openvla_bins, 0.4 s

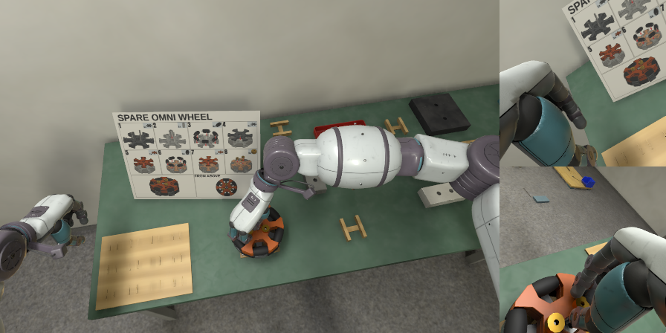R -1 176 829, -1 53 85, -73 57 -36, 12, tips 22 40 153, 34 71 154, 9 73 155. L -416 153 735, 3 51 86, 13 85 -50, 14, tips 21 -34 153, 23 -82 155, 8 -54 93. Base. Camera 1687, -3 -51 -86

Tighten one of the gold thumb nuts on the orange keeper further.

128 128 128 128 128 128 0 128 130 128 128 126 127 127 126 127 128 128 128 128 128 128 30 128 128 128 128 128 128 128 128 128 128 128 128
